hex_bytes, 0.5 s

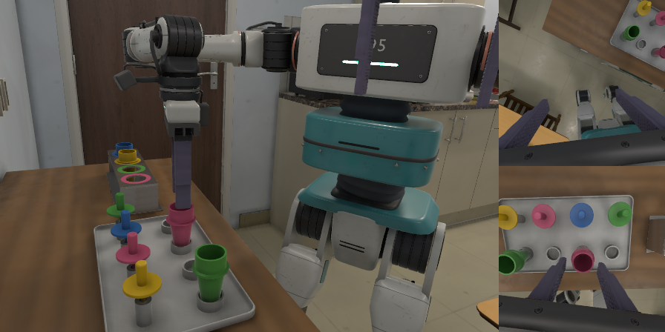R -108 248 577, 0 100 0, -27 0 96, 60. L 212 40 447, 0 100 0, -86 0 52, 128. Base. Camera 367, 2 32 95, 100 -5 0

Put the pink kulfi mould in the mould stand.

80780F98080080080088C800800800800800800000800800800
